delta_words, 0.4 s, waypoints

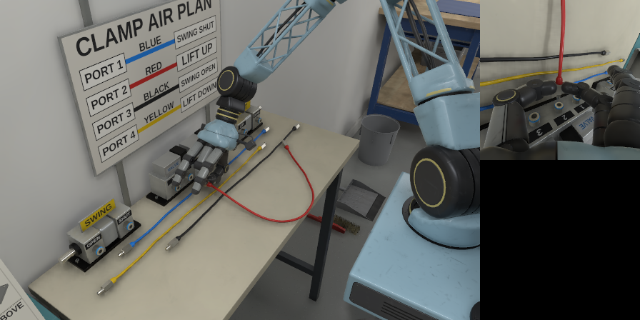R -91 686 846, -30 82 -48, -42 -57 -70, 6, tips 0 -17 158, 30 94 176, 0 12 160, -30 95 176. Camera 726, 0 58 81, 100 0 0

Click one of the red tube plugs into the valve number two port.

R left 6 up 2 away 3 tipaway 0 close 6t500515490i500500500m500476484r500500500
